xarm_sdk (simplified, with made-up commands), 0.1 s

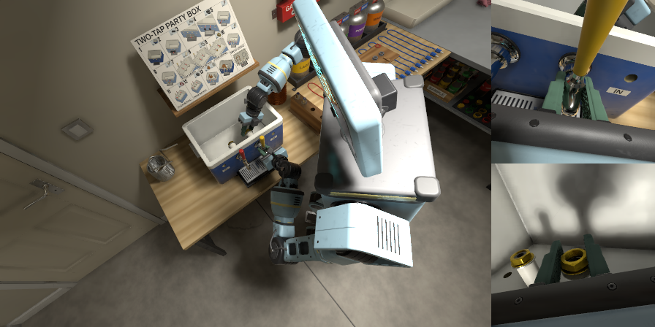R 467 -235 147, 31 32 -90, -63 -64 -44, 30. L 363 -144 163, 69 -63 -36, -68 -74 0, 23. Base. Camera 175 386 1079, 24 -42 -87, -96 -22 -16
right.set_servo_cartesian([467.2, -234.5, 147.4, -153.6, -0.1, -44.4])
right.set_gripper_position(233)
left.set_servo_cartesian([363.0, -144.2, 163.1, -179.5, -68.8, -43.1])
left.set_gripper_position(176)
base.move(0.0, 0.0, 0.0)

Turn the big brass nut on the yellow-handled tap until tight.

right.set_servo_cartesian([465.5, -236.6, 145.5, -170.7, 0.1, -44.4])
right.set_gripper_position(0)
left.set_servo_cartesian([363.5, -143.9, 163.0, -179.6, -68.9, -43.3])
left.set_gripper_position(0)
base.move(0.0, -0.1, 0.0)
